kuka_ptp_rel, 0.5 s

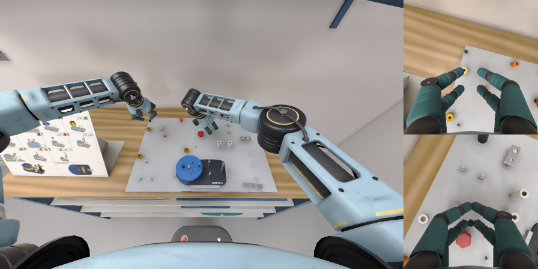R joints 83 -5 -102 48 -110 89 31, 580 -48 64, 18 -38 -91, -91 -43 0, 0, tips 19 -5 131, 19 8 131, -19 13 131, -19 -12 131. L joints 100 49 -109 96 -108 67 -23, 594 262 144, 41 11 -91, 26 -97 0, 22, tips 19 19 131, 19 -19 131, -19 -20 131, -19 19 132. Torso joints 747. Base. Head 0 52. Camera 131 2 581, 62 0 -78, 0 -100 0

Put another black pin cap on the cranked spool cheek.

R: PTP_REL {A1 7.81, A2 12.31, A3 -0.25, A4 44.00, A5 -2.68, A6 0.83, A7 -2.07}
L: PTP_REL {A1 -0.01, A2 0.05, A3 0.00, A4 -0.01, A5 0.01, A6 -0.04, A7 -0.06}
